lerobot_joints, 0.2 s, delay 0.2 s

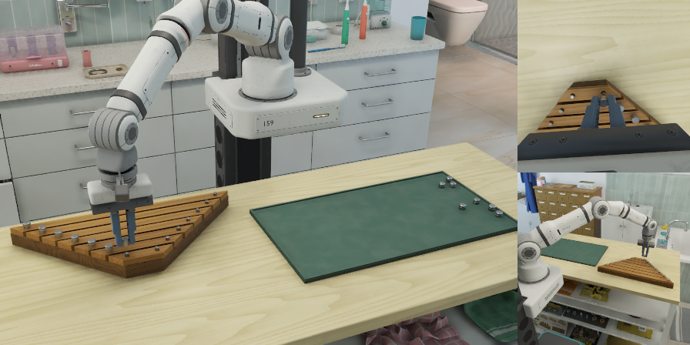R joints 44 63 56 0 61 -44, 573 -500 88, 0 0 -100, -1 -100 0, 14. Torso joints 590. Base. Camera 1626 -635 746, -83 32 -45, 36 93 1
{"j1.pos": 44.2, "j2.pos": 63.3, "j3.pos": 55.6, "j4.pos": -0.1, "j5.pos": 61.1, "j6.pos": -43.8, "grip.pos": 13, "t1.pos": 590.2, "forward.pos": 0.0, "left.pos": 0.0, "turn_left.pos": 0.0}

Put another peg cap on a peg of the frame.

{"j1.pos": 44.2, "j2.pos": 64.9, "j3.pos": 55.4, "j4.pos": -0.1, "j5.pos": 59.7, "j6.pos": -43.8, "grip.pos": 0, "t1.pos": 590.2, "forward.pos": 0.0, "left.pos": 0.0, "turn_left.pos": 0.0}
